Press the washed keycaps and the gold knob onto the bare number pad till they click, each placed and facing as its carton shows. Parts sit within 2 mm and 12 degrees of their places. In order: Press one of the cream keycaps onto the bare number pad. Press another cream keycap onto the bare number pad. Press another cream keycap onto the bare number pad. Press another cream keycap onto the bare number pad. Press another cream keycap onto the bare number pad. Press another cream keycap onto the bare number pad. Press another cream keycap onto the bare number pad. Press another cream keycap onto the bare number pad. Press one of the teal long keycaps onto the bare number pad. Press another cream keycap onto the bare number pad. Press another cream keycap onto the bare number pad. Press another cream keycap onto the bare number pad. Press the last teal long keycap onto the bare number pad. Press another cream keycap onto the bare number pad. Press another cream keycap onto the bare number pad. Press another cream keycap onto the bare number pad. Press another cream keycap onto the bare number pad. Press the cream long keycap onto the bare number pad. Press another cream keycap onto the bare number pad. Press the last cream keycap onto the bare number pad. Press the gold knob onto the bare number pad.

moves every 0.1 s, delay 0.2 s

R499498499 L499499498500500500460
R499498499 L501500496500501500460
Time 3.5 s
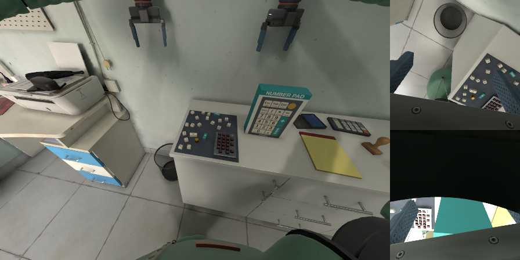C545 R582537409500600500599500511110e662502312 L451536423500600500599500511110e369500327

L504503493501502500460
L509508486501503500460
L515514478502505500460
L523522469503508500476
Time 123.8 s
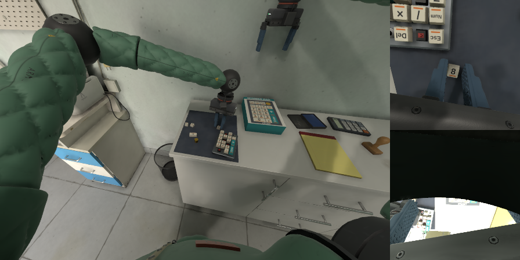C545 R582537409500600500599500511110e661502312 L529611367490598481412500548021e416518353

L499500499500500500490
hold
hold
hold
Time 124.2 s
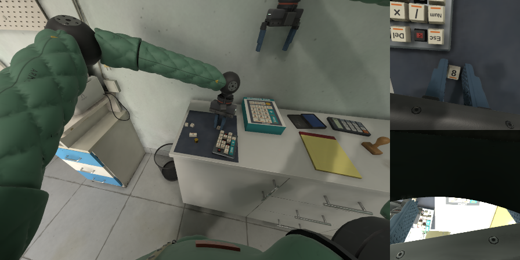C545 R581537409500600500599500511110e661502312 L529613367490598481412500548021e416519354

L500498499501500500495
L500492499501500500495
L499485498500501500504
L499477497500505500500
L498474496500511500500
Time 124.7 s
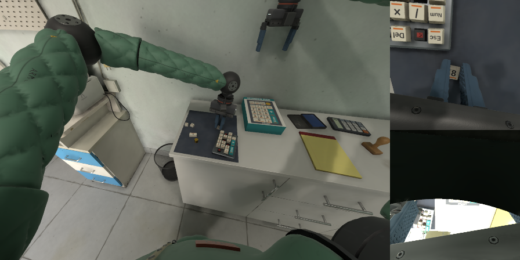C545 R582537409500600500599500511110e661502312 L529612367490598482412500548015e416518353

L498479494500522500500
L498488491500533500500
L499495489500544500500
L499498487500550500500e509506503
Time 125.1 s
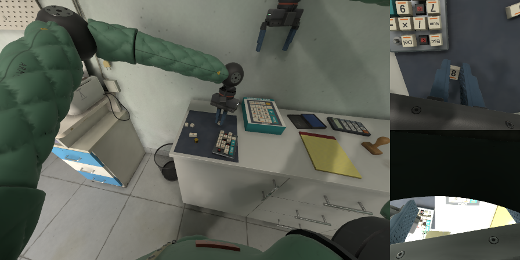C545 R581537409500600500599500511110e661502312 L529603366487598484421500561015e416514352

L499499487500551500500e508504502
L499499487500551500500e505504502
L500498488500551500500
L501498488500553500500
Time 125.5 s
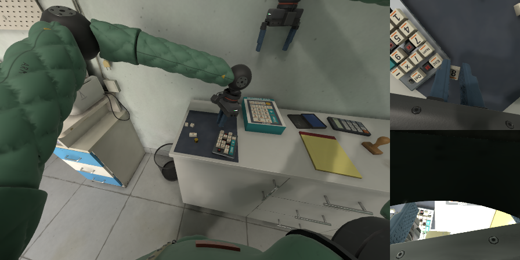C545 R581537409500600500599500511110e660502312 L528602362480598495476500597015e418514353

L502499488500553500500
L502499487500553500500e496507501
L503499487500551500500e494505500
L504498486500552500500e492506500
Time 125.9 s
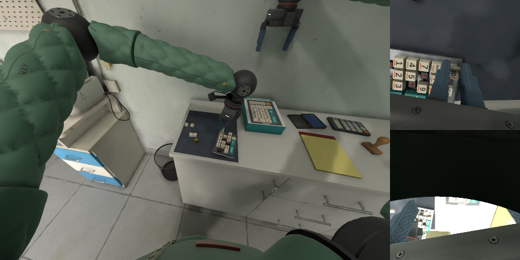C545 R581537409500600500599500511110e660502312 L529602357482598510548500588015e417516353

L504499486499552500500e490508500
L504499486499551500500
L504500486500547500500
L504501486500541500500
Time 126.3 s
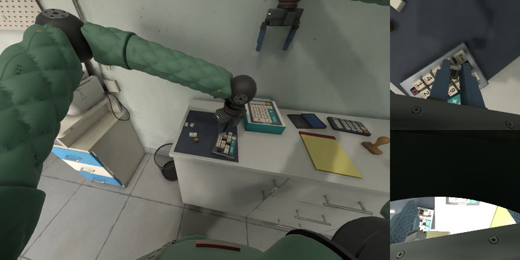C545 R581537409500600500599500511110e660502312 L531602351495598520597500525015e412517352

L502500490500529500500
L501500494500518500500
L501499497500509500500
L500499498
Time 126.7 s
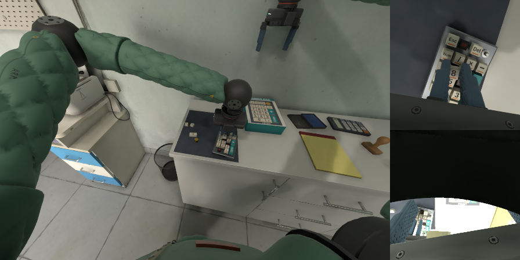C545 R582537409500600500599500511110e661502312 L533603347505598520597500477015e409519352

hold
hold
L500504499500502499500
L501509499500504499500
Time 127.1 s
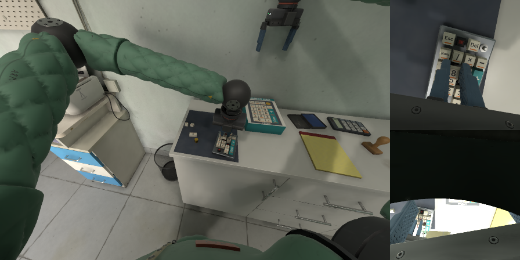C545 R582537409500600500599500511110e661502312 L533603347506598520595500469015e408520352

L501509499
L500505499
hold
L499500499500500500510
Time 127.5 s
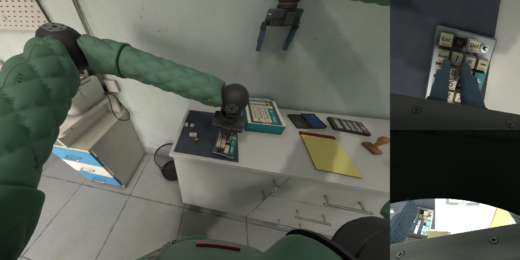C545 R582537409500600500599500511110e661502312 L533606347508598519594500466015e408523353

L500499499500500500505
hold
hold
L499499499
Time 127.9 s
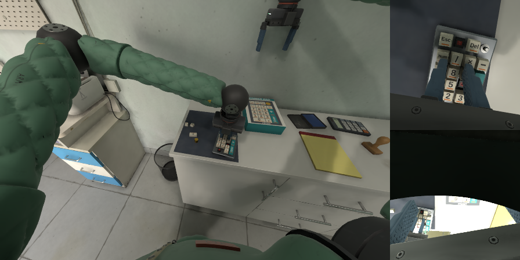C545 R582537409500600500599500511110e661502312 L533606347507598519594500466024e408523353

hold
hold
L499496499
L499493499500500500488
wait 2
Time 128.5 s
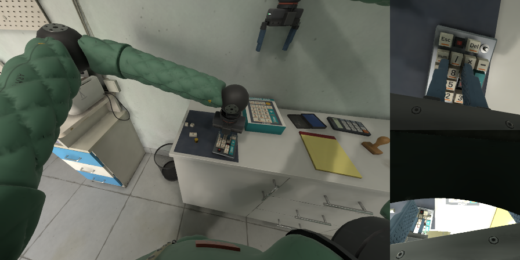C545 R582537409500600500599500511110e661502312 L533606347507598519594500466020e408523353

hold
hold
L500503499
L500508499e504505502
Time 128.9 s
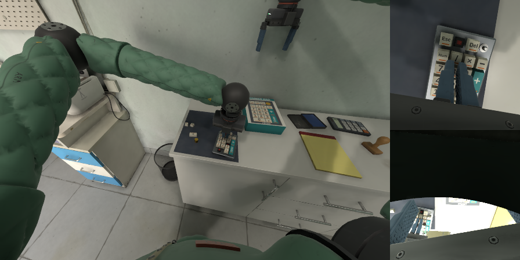C545 R582537409500600500599500511110e661502312 L533605347507598519594500466005e408522353

L499512499e503508503
L499513499
L499513499
hold
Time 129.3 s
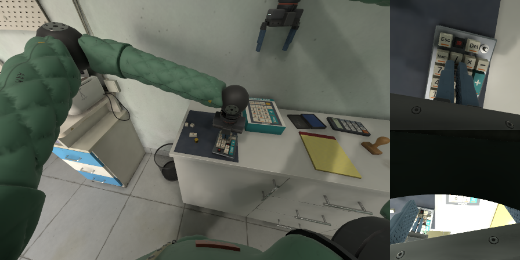C545 R582538409500600500599500511110e661503313 L534607347508598519594500466005e409522353

hold
hold
L499503499
L498493499500500500536
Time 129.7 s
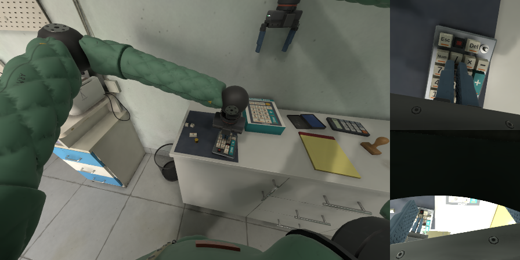C545 R582538409500600500599500511110e661503313 L534607347507598519594500466005e409523354

L493489501500499500500
L486487503500497500500
L473491507500493500500
L461495513501490500500
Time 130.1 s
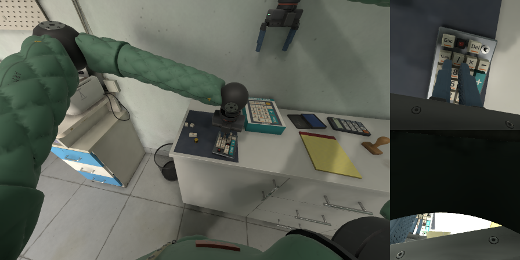C545 R581538409500600500599500511110e660502312 L531604347507598519594500467033e406521352

L450498518501488500500
L445500519500487500500e451503482
L447503517500487500500e454504482
L455506515500488500500e464508485
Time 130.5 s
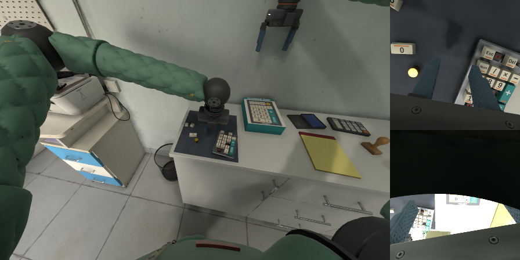C545 R581538409500600500599500511110e661502312 L516603353504598521598500480041e394521348

L467509511500491500500e474510490
L479511507500495500500
L490506503
hold
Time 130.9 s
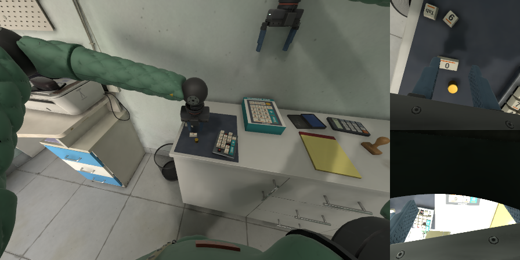C545 R582537409500600500599500511110e661503312 L499607359502598521600499495041e376523341

hold
hold
L499507499
L499513499
L499513499
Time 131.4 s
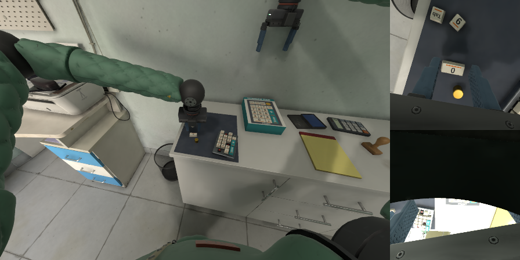C545 R582537409500600500599500511110e661503312 L498608360501598521600500495041e375523340

L500507499
hold
L500500499500499500489
hold
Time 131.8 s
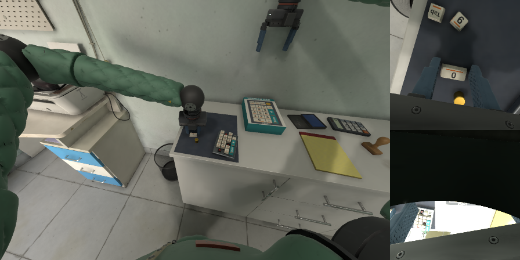C545 R582538409500600500599500511110e661502312 L498613360501598521600500495041e376526341

L499499499500500500500
hold
L499498499
L500493499
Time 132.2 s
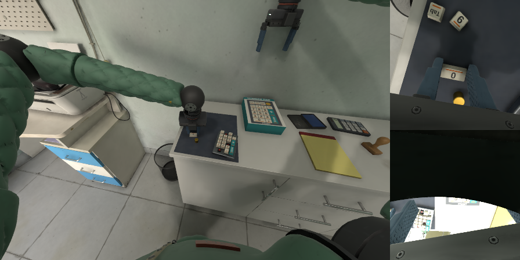C545 R582537409500600500599500511110e661502312 L498613360501598521600500496034e376526341

L500486499500499500494
L501477497500495500500
L502473495500489500500
L505478492500478500500e516486504
